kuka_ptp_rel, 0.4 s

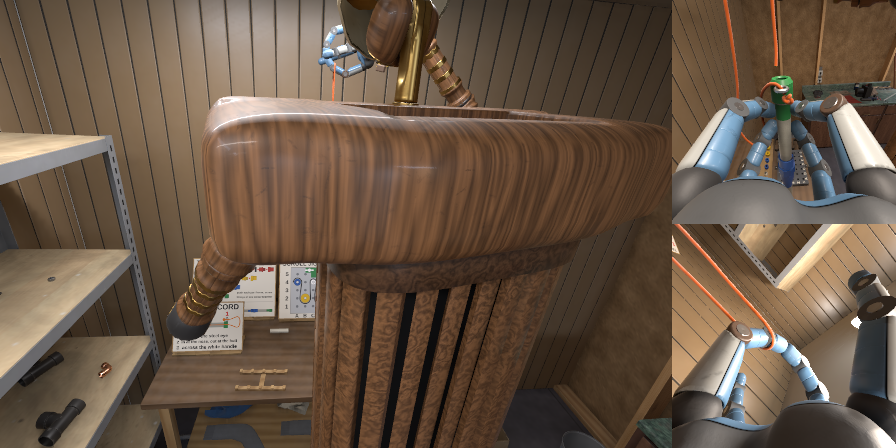R joints 46 96 -39 107 119 -66 -1, 583 -28 1217, 22 91 -34, 8 33 94, 0, tips 0 -7 163, 115 0 177, 0 7 163, -115 0 177. L joints 49 33 -69 102 120 -77 65, 558 -40 688, -29 -96 3, -70 23 68, 26, tips 0 23 177, 22 -4 177, 2 -22 177, -24 2 177. Torso joints 801. Base. Camera -453 298 1127, 86 -33 -39, -33 -94 5

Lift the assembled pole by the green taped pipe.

R: PTP_REL {A1 0.07, A2 -0.22, A3 -0.05, A4 0.23, A5 -0.09, A6 0.03, A7 0.00}
R: GRIP(0.3)
L: PTP_REL {A1 -0.34, A2 -0.02, A3 0.22, A4 -0.41, A5 0.21, A6 -0.16, A7 -0.76}
L: GRIP(10.8)
